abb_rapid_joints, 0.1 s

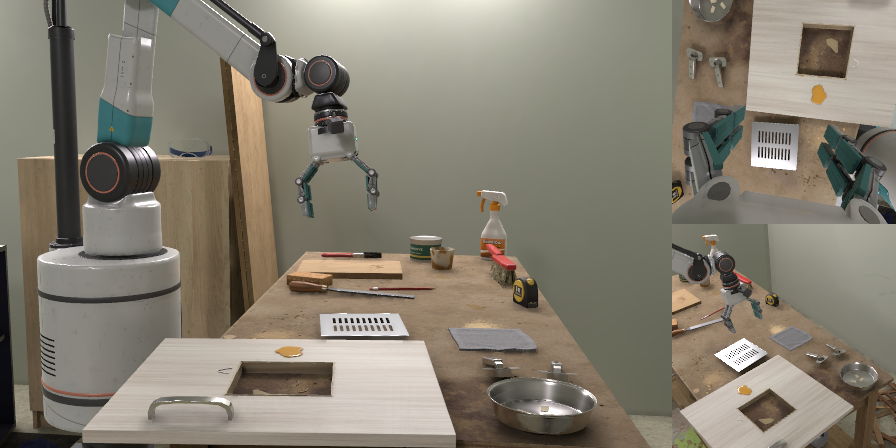R joints 58 8 126 -9 80 -100, 269 -453 268, -5 -23 -97, -69 71 -13, 108. Torso joints 54. Camera -566 -1511 414, 61 78 -13, 79 -61 0
MoveAbsJ [58.0,7.8,125.9,-9.4,80.2,-100.4], vmax, fine, tool0;
g_MoveTo 108.3;
Set_torso [53.9];

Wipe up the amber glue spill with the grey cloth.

MoveAbsJ [55.4,10.7,127.7,-10.8,77.5,-106.1], vmax, fine, tool0;
g_MoveTo 104.2;
